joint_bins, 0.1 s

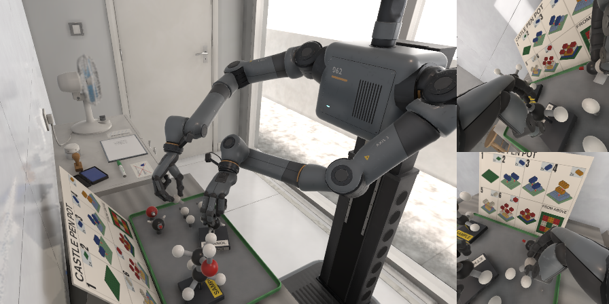R joints 40 66 -59 98 74 -38 46, 599 -216 911, -20 45 -87, 98 5 -20, 17, tips 16 30 123, 25 62 124, 6 65 125, -14 43 57. L joints 40 -9 -68 62 -16 -107 106, 528 -82 896, 17 25 -95, -75 -59 -29, 53, tips 17 -12 123, 27 -81 125, 6 -81 124, -13 -41 66. Torso joints 742. Base. Camera 838 536 1481, -44 -76 -47, -87 49 2

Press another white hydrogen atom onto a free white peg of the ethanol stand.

128 128 128 128 128 128 128 5 128 128 128 128 128 128 128 128 128 128 128 128 129 129 126 127 131 129 130 83 128 125 128 128 131 128 128 131 128 128 128 128 128 128 128 128
